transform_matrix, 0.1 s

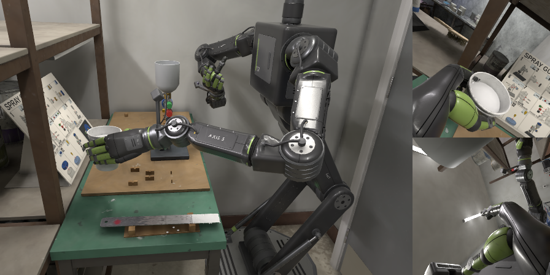R 246 -74 346, -21 31 93, 63 77 -12, 96, tips 15 -12 123, 23 105 124, 6 107 125, -10 40 66, -21 39 59. L 606 213 181, 55 -74 -39, -80 -60 0, 72, tips 14 -6 125, 20 -98 127, 3 -89 125, -12 -92 122, -27 -92 108. Base. Camera 477 998 534, -17 -90 -40, -98 17 4
right matrix: 0.751 0.628 -0.205 0.246 -0.558 0.769 0.311 -0.074 0.353 -0.119 0.928 0.346; gripper: 0.096; thumb: 0.015 -0.012 0.123; index: 0.023 0.105 0.124; middle: 0.006 0.107 0.125; ring: -0.010 0.040 0.066; little: -0.021 0.039 0.059
left matrix: 0.234 -0.802 0.550 0.606 -0.310 -0.597 -0.740 0.213 0.922 0.003 -0.388 0.181; gripper: 0.072; thumb: 0.014 -0.006 0.125; index: 0.020 -0.098 0.127; middle: 0.003 -0.089 0.125; ring: -0.012 -0.092 0.122; little: -0.027 -0.092 0.108
base: 0.000 0.000 0.000

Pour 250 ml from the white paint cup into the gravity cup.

right matrix: 0.750 0.628 -0.206 0.246 -0.559 0.769 0.310 -0.075 0.353 -0.118 0.928 0.346; index: 0.024 0.105 0.124; middle: 0.005 0.107 0.125; little: -0.022 0.039 0.059
left matrix: 0.199 -0.860 0.470 0.586 -0.324 -0.510 -0.797 0.184 0.925 0.006 -0.380 0.216; gripper: 0.053; thumb: 0.017 -0.040 0.119; index: 0.020 -0.081 0.127; middle: 0.004 -0.081 0.124; ring: -0.012 -0.089 0.122; little: -0.027 -0.091 0.109
